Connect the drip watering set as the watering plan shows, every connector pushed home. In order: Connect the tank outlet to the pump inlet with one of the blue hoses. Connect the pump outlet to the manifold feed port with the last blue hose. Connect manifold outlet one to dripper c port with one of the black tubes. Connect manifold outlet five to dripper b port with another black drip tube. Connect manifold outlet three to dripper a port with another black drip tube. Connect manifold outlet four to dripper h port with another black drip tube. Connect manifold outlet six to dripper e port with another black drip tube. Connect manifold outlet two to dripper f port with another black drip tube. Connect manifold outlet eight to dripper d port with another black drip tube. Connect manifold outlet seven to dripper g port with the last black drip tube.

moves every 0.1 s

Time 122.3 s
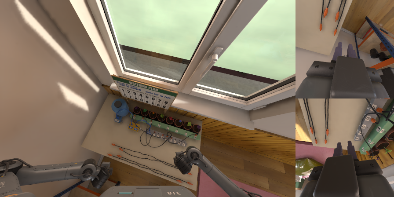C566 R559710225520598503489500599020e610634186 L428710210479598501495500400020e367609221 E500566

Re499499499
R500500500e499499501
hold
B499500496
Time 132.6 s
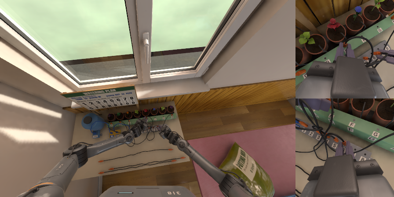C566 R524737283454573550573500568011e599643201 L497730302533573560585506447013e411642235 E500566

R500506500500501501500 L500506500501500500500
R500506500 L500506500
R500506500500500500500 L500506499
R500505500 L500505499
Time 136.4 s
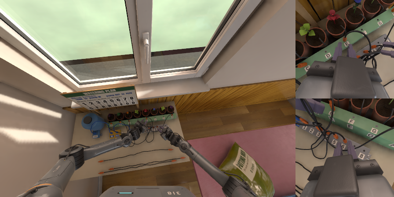C566 R527735280454574549572499569021e601642199 L494729295532576557583507445020e407641232 E500566

R507476492497494493500 L494462483496505505500e472485502
R506475495497493491500 L491464480495506506500e472484502
R505475494496491490500 L486471473495507508500
R505474493495490489500 L480482465494508509500
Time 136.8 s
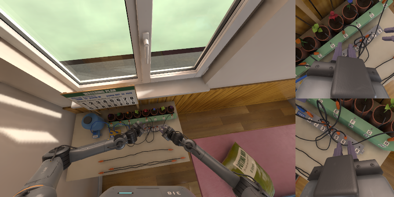C566 R530723277460583539563494578021e610637200 L489714284529583549576511436020e395634232 E500566

R505474493495491489500 L474491459493509509500
R503478490495491489500 L471496456493510509500
R501482486495490489500 L470498455492510510500e476483490
R500487481495490489500 L468499457492509510500e478483491
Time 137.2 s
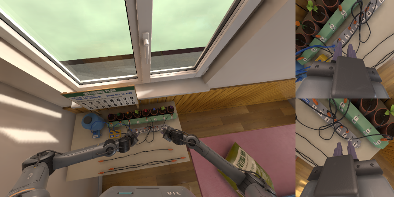C566 R531714272470591527549490587021e614634205 L476712265522591535564513424020e383628227 E500566

R500492476495490489500 L465501460493509510500e478482490
R501498472495491489500 L461504462493509509500
R505503472495491488500 L459505465493509509500
R508506473495490488500 L457506468493508509500
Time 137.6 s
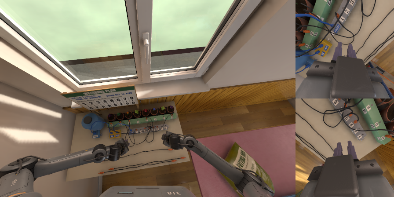C566 R533713260484597517534489593021e612635206 L458713249513597523551513415020e374619222 E500566

R510508474495490489500 L456507469493508509500
R511511474495491489500 L456508469493509509500
R510513474495491489500 L456510469493509510500
R510515475495490489500 L457513469493509510500
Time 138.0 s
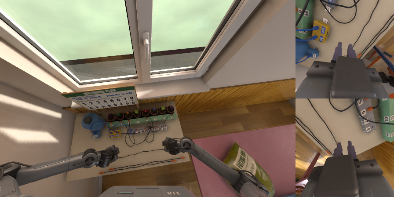C566 R538718248499600509518492598021e610637205 L438717235501599512537510408020e367610218 E500566

R510516476495490489500 L457515470493508509500
R510517477495491488500 L457515470493508509500
R509517478495491488500 L457515470493509509500e495491498
R508517481496492488500 L459516471493508509500
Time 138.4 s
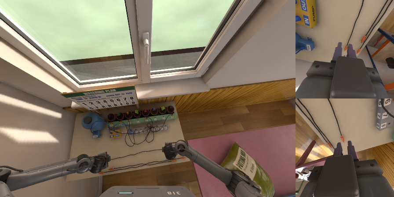C566 R541725239513599503504497600021e605640205 L421723223490599503525505403020e364605215 E500566

R507518486497494487500 L462516475494507510500
R505519491498497486500 L471518480494506513500
R503520495499499486500 L480521487495504515500
R503520499500500485500 L491523495496502516500
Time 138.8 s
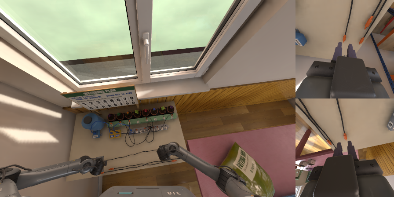C566 R544734235536593501498500600021e596644207 L407733214468595495515500401020e366610215 E500566

R502520501500500485500 L497523499497500517500
R501518500500500487500 L500522500498500516500
R501516500500500489500 L501520500498500513500
R500512500500500493500 L501515500498499509500
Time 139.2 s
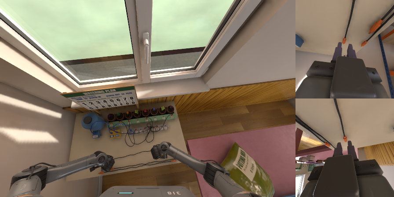C566 R544742235554584501498500600021e584648213 L407742214449585492515500401020e379627214 E500566

R500508501 L500509500499499505500
R500504500 L500505500
hold
hold
hold
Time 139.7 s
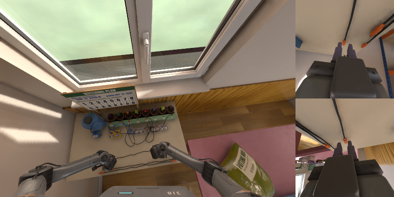C566 R544744235554584501498500600021e582649215 L407744214446584491516500401020e383630213 E500566

R505502500501500496500 L495502499500501503500
R509505500501500493500 L490504499499501507500
R513508500500500490500 L485507498498500510500
R516509501500500487500 L484509498498500512500
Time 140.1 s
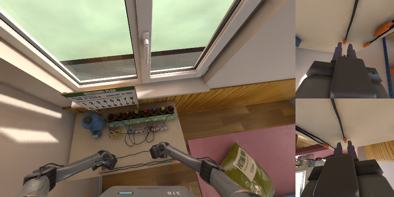C566 R548746235562578501498500600021e579649217 L403746213439578490515500401020e386633212 E500566

R513510500500500489500 L487510498498500511500
R507509500500500492500 L492510499499500509500
R503507501500500495500 L497508499500500506500
R501506500500500497500 L499505500500500503500
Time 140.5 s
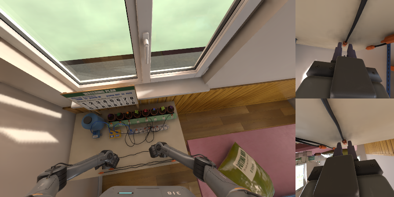C566 R552750235572569501498500600021e571650220 L399750212428569489515500401020e394639212 E500566

hold
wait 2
R500500500500500500480 L500500500500500500480
hold
hold
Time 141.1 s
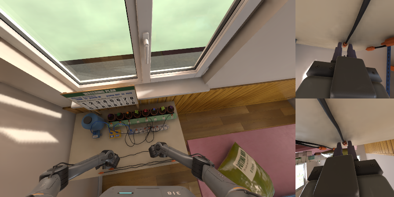C566 R552750235573568501498500600021e570650220 L399750213428568489515500401020e395639212 E500566

hold
hold
hold
hold
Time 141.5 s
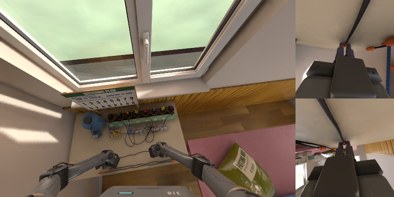C566 R552750235573568501498500600012e570650220 L399750213428568489515500401011e395639212 E500566

hold
R499497499501501502500 L500497500501499498500
R498492500502502505500 L502492500503498495500
R497485502504504510500 L505484502506496491500
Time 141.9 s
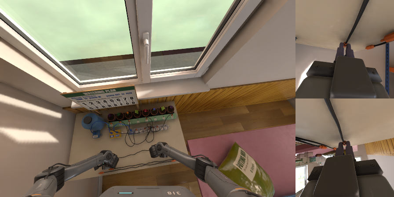C566 R552749235570571501500498600011e573650219 L399749213431571489517502401011e392637211 E500566

R496478504505506513500 L510478507508494488500
R495473509506506514500 L519474513509493487500
R492470515507507515500 L527472519509493486500e479481498
R491468518507507515500 L533471523509493486500e483484499
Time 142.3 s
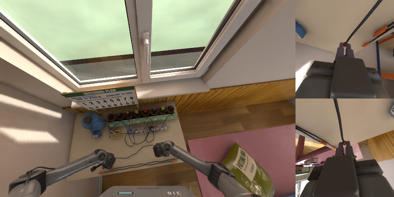C566 R549737239553584503511490599011e589647212 L407737218447585493528510404011e380627210 E500566

R490467520507507515500e519494481 L535470526509493486500
R489466520507507516500e514495480 L536470525509493486500
R489466521506507516500e511495479 L537470526510493485500
R488468523506507516500e508495480 L538470527510492485500
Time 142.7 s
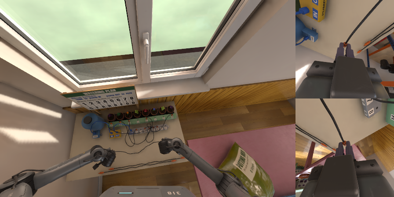C566 R544722248532594507524485596011e596644202 L423724229468595502541516410011e375622209 E500566

R487471525507507515500e504498484 L538472528509493486500
R487474529507507515500e499500489 L540477529510493486500
R486478533507507516500e495502494 L542481530510493485500
R484483535507507516500e496502501 L543483532510493485500
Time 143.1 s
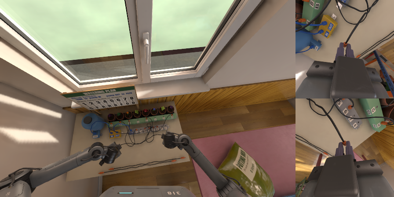C566 R537709263507598516540483590011e595644197 L443712244491598515556518419011e373621211 E500566

R484488537507507515500e501501509 L544485533510493485500
R483493539507507516500 L544488534510493485500
R483498540507507516500 L544491536510493485500
R484500540507507516500 L543495536510493485500
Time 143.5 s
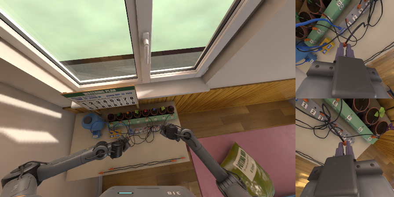C566 R530707280486595526554485583011e596644203 L463707259510595530569515429011e376623217 E500566

R484500541507507516500 L541498537510493485500
R484500541507507516500 L539504536510493485500
R484502539507507516500 L535510533509493486500
R486510533507507516500 L525522524509493487500
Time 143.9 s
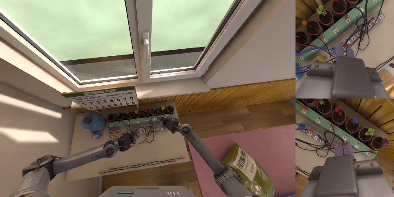C566 R523708298467586538565491575011e595645208 L480710274526586545579508439011e384630221 E500566

R489520526507507515500 L516534516509494488500
R492531516506506513500 L508543507508495489500e520515495
R495538508505505512500 L503546503507495490500e520515494
R497538503504504508500 L500541501505497493500
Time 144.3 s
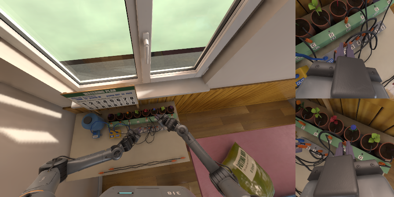C566 R520719305456576548572498569011e591646209 L483726278535576555584502445011e393637220 E500566

R499532499502502504500 L500534500502498496500
R499522499 L499523500
R500513500 L500513500500500500500
R500506499500500500500 L500506500
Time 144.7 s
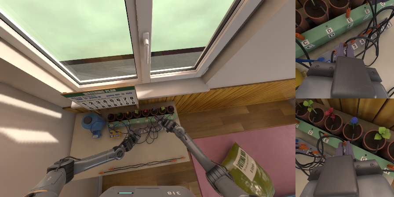C566 R519729305454573550573500568011e587648210 L483737278536573558585500447011e399640218 E500566

R500502499
hold
hold
R500503500 L500503500
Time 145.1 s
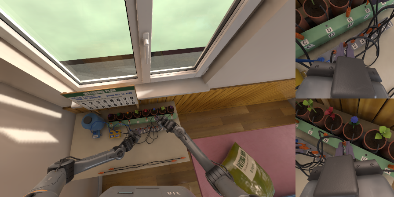C566 R519730305454573550573500568011e587648209 L483737278536573557585500447011e399641218 E500566

R500506500 L500506500
R500506499 L500506499
R500505499 L500506499
R500506499499500500500 L500506499
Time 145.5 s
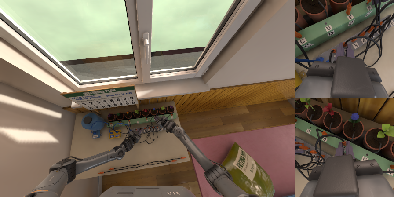C566 R519733305454573550573500568012e586648210 L483740278536573558585500447011e401641218 E500566

R500505499 L499505499
R500504499 L499504499499500501500
hold
hold
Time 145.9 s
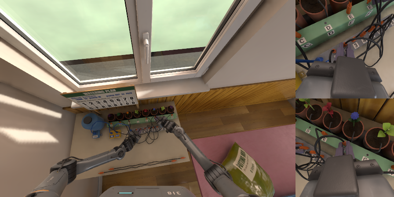C566 R519733305453573550573500568011e585648210 L483740277536573558585500447011e401642218 E500566

R501508497498500498500 L498508498
R501514495497500498500 L498513496498501502500
R502517493497500498500 L497516495496501503500
R503520490496500496500 L496519493495501504500
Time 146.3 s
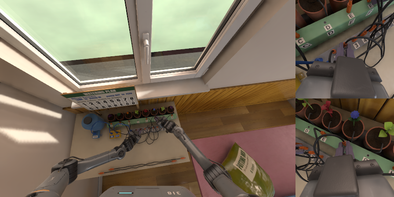C566 R519735305454573550573500568011e585648211 L483742278537573557584500446012e402642218 E500566

R504523488494500495500 L495521490
R505522486 L494521489495500505500
R505523486 L494520489494500505500
R504522487 L494519489
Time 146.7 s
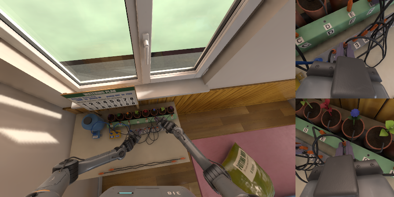C566 R519736304454573550573500568011e584649210 L483743278536574557584501446012e403643217 E500566

R503515491495500497500 L496513492496500503500
R501508495498500498500 L498507496498500501500
R500503498499500499500 L499502498499500500500
R500500499500500500500 L500499500500500500500
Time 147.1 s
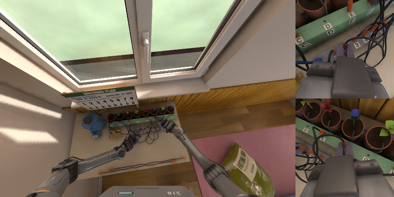C566 R519735305454573550573500568011e584648211 L483742278536573558584500446012e402643218 E500566

R499499500
hold
hold
hold
L500500500
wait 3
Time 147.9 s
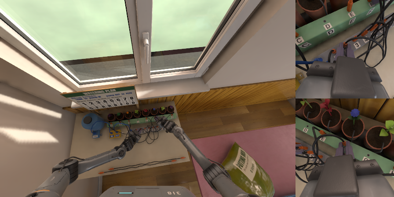C566 R519735305454573550573500568011e584648211 L483743278536573558584500446012e403643218 E500566

R499499500500500501510 L500500500500500500510
L500500500500500500508
hold
hold
hold
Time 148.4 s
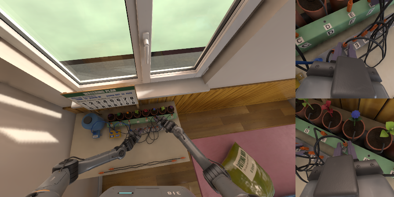C566 R519735305453573550573500568021e584648211 L483742278536573558584500446022e403643218 E500566

hold
hold
R502497498 L498497498
R504492496 L497491495
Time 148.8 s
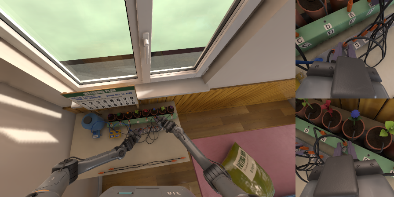C566 R519734305453573550574500568021e585648211 L483742278536573558584500446020e402642218 E500566

R507483492500499499500 L495483491
R510475489499497497500 L493475489499502502500
R511468487498495494500 L493467488497505505500
R512464486497492491500 L493460489495507507500
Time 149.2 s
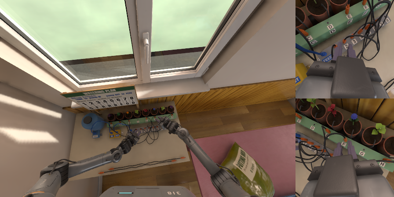C566 R523724300455576547571498571021e593646206 L480731273536576555582502443020e393637216 E500566

R514469478496489489500 L492459487494509510500e471478509
R516477470495488488500 L490462484493511511500
R519486462495488487500 L486471475492512511500
R521493456495488487500 L480481468492512512500
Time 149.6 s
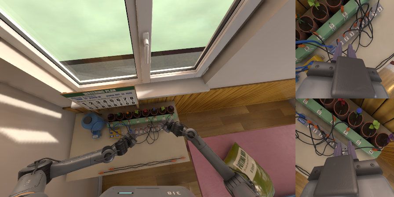C566 R530712287463586535556491582021e605640203 L475714265530586541572508431020e381627219 E500566

R522498451495488487500 L476492461493511512500
R522499453495488487500 L473500457493511512500
R523502453495487487500 L472505455492511512500
R524505454495487487500 L472507457492511512500
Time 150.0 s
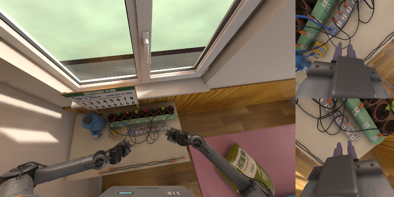C566 R540712266476594523537488592021e615632198 L464713247519595526557511418020e374620216 E500566

R526507454495488487500 L472509456492512512500
R526508455495488487500 L472510456492512512500e493492497
R525511456495488487500 L472512457492511512500
R525514457495488487500 L473514458493511511500
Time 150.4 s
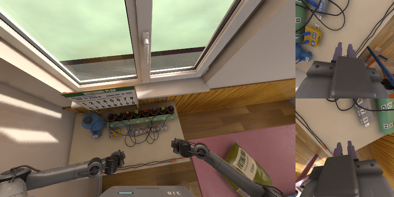C566 R551715248490599513519489597021e622625194 L453716229507599514541510409020e371617214 E500566

R525516457495488487500 L473516457492511512500
R526518458495488487500 L472517458492511512500
R525519460495489487500 L474517461493511512500
R522520463496490487500 L475517463493510513500
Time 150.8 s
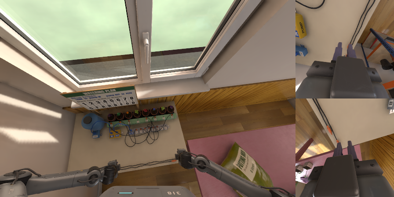C566 R563723227511599505497496600021e627620195 L439724209488599502521504402020e371618211 E500566

R518521471497492485500 L481518472494507514500
R514521480499494484500 L487520482495505515500
R507522490500497483500 L492522491496502516500
R504524497501499482500 L496523497497500517500
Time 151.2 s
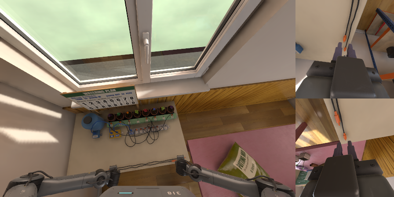C566 R569732218531595504487500599021e622627204 L433732200469595497513501401020e379627206 E500566

R501523499502500484500 L498522499498500516500
R501520500502500486500 L500520500498500514500
R500516500501500491500 L500515500499500509500
R499511500501500496500 L500510500499500505500
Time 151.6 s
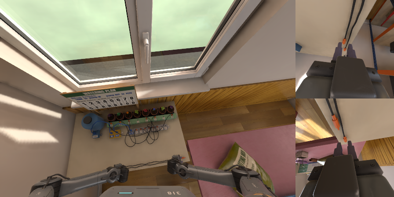C566 R570741218552585507487500599021e610637211 L432742200448585493513500401020e392637201 E500566

R499505500500500498500 L500505500
L501502500
R500500500500500500500
R500500500
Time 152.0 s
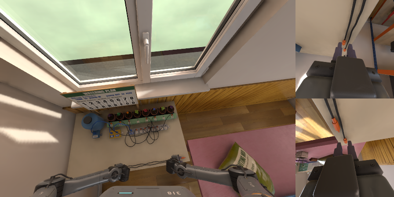C566 R570743218554584507487500599021e608638211 L432744199446584493513500401020e394638201 E500566

hold
hold
R502501500500500499500 L495502500500500503500
R505503501500500497500 L489505499499500507500
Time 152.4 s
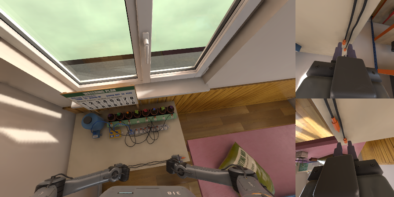C566 R570743218555583507487500599021e608638211 L431744199444583493513500401020e394639201 E500566

R508504501501500494500 L484508498499500511500
R510505501501500492500 L481509498499500513500
R512506502501500491500 L485509499498500512500
R512506502501500491500 L492508499499500509500
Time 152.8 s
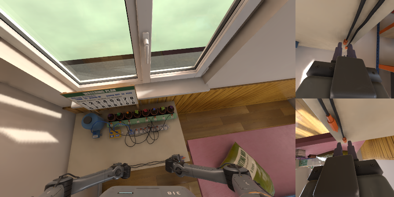C566 R575746219565576508487500599021e604640212 L423748199429570491513500401020e401642200 E500566

R509505501501500493500 L498505500
R505506500501500495500 L499502502500500502500
R502506501501500496500 L499501503
R501506500500500496500 L501502503
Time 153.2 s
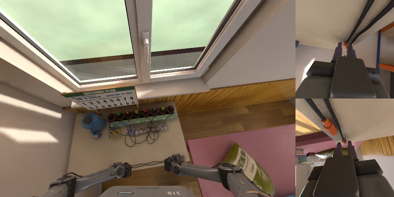C566 R577749219571570509487500599021e599642213 L423749200427568491513500401020e404644201 E500566

R501505500500500497500 L501503502
R500504500 L501503501
R500502500
hold
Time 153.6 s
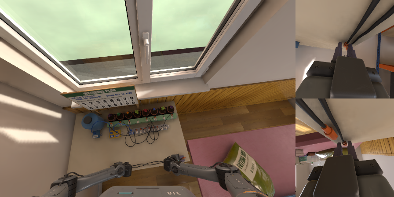C566 R578750219572569509487500599021e597644213 L423750200427568491513500401020e405644201 E500566

R500500500500500499480 L501501500500500499480
hold
hold
hold
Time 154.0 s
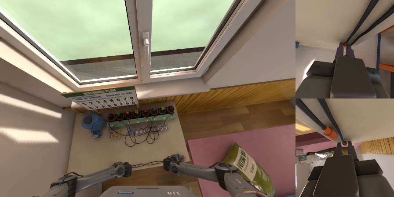C566 R578750219573568509487500599019e596644213 L423750200427568491513500401012e404644201 E500566

L501501500500500500500
hold
R501500500
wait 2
R500497500501501503500 L501497500502499498500
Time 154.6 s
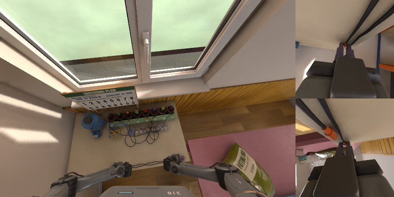C566 R578750219573568509487500599011e596644213 L423750200427568491512500401012e405644201 E500566

R500493500502502505500 L502493501504497496500
R499487501503504508500 L503487502506494493500
R496483503505506511500 L505482505509492491500
R494479509506507513500 L511478511510491490500
